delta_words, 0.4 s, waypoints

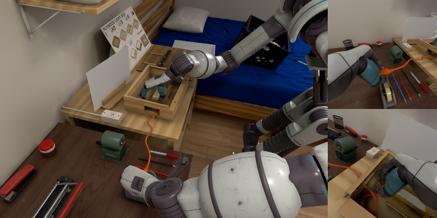R -28 726 854, -8 98 -19, -99 -6 12, 32, tips 22 32 153, 34 84 155, 9 85 154. L -44 671 406, 9 84 53, 96 6 -26, 10, tips 22 -35 153, 24 -75 155, 9 -56 78. Base. Camera 764, 3 66 75, 100 -4 0

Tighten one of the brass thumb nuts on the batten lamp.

R left 2 down 1 away 2 tipnear 1 ccw 11 tipright 3 close 9t500500500i500493500m500491500 L right 0 tipaway 0 close 10t503477493i503522492m500500501 B500500500
